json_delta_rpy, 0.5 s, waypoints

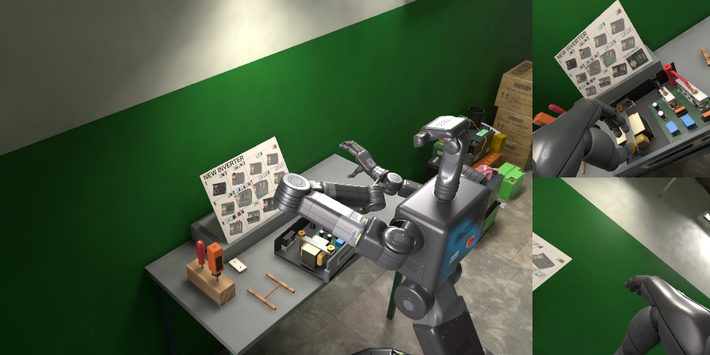R 538 -263 235, 91 3 -41, 41 -2 91, 96, tips 16 -22 117, 21 116 118, 4 117 119, -13 117 115, -29 114 95. L 307 52 206, 5 -2 -100, -98 -17 -4, 18, tips 15 -31 124, 24 -63 125, 6 -64 125, -10 -40 66, -21 -39 59. Base. Camera -476 1190 1375, 59 -57 -57, -70 -71 -1

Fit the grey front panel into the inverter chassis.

{"right": {"position": {"x": -0.2, "y": 0.8, "z": 0.5}, "thumb": {"thumb_x": -0.5, "thumb_y": 0.1, "thumb_z": -0.3}, "index": {"index_x": 0.1, "index_y": 0.0, "index_z": 0.0}, "middle": {"middle_x": -0.2, "middle_y": 0.7, "middle_z": -0.2}, "ring": {"ring_x": -0.2, "ring_y": 0.1, "ring_z": 0.1}, "little": {"little_x": 0.0, "little_y": 0.0, "little_z": 0.1}}, "left": {"position": {"x": 9.7, "y": 31.8, "z": 42.4}, "rotation": {"roll": 1.2, "pitch": 2.7, "yaw": -0.3}, "thumb": {"thumb_x": 0.0, "thumb_y": 0.4, "thumb_z": 0.0}, "index": {"index_x": 0.0, "index_y": -0.5, "index_z": 0.5}, "middle": {"middle_x": 0.0, "middle_y": 0.1, "middle_z": 0.0}, "ring": {"ring_x": 0.0, "ring_y": 0.0, "ring_z": 0.1}, "little": {"little_x": 0.2, "little_y": -0.1, "little_z": 0.0}}}
